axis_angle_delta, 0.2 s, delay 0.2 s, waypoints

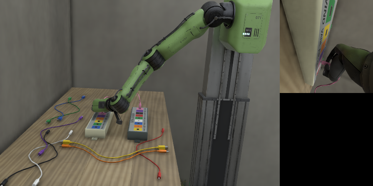R 10 -670 65, -93 5 -36, -4 -100 -2, 0, tips 16 36 105, 19 57 107, 7 45 62, -10 43 56. Base. Camera 1391 -545 543, -96 5 -27, 4 100 4

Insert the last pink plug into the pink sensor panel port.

position: -0.3 0.3 -0.7; rotation: 0.97 0.05 0.24 0.5; thumb: 0.5 2.1 -1.3; index: 0.5 -2.1 -1.5; middle: 0.0 0.0 0.0; ring: 0.0 -0.1 0.1
base: 0.0 0.0 0.0
